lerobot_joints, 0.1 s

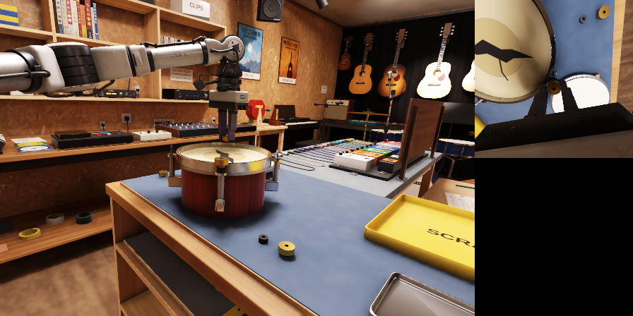R joints -38 98 81 59 -92 -101 -20, 884 92 154, 1 0 -100, 2 100 0, 25. Torso joints 585. Base. Camera 402 -427 263, 69 68 -24, 71 -70 5
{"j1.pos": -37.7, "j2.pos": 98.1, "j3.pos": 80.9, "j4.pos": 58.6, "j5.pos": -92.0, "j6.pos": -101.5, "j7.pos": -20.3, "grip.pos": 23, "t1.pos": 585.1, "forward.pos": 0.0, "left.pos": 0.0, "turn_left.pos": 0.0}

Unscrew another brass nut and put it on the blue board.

{"j1.pos": -37.8, "j2.pos": 98.4, "j3.pos": 81.5, "j4.pos": 58.6, "j5.pos": -92.8, "j6.pos": -101.1, "j7.pos": -49.7, "grip.pos": 0, "t1.pos": 585.1, "forward.pos": 0.1, "left.pos": 0.0, "turn_left.pos": 0.0}
